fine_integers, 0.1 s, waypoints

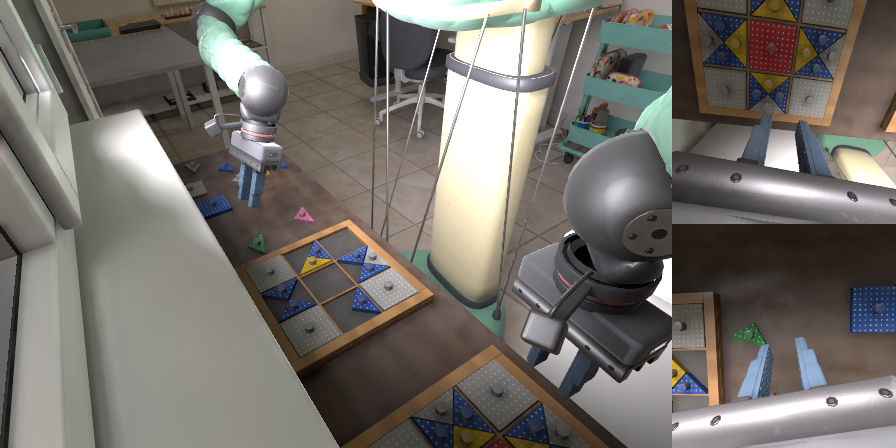R 540 68 80, 35 10 -93, 29 -96 0, 28. L 361 629 131, 0 -1 -100, 0 -100 1, 28. Base. Camera 636 751 502, -30 -74 -60, -90 42 -7
54047,6835,8006,-30038,-4440,-5751,2776,36137,62896,13106,31365,21,5,2843,0,0,0

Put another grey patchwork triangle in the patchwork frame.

53881,3267,7906,-29563,-7082,-4551,2715,36160,62833,13169,31367,16,1,2843,2,14,-6
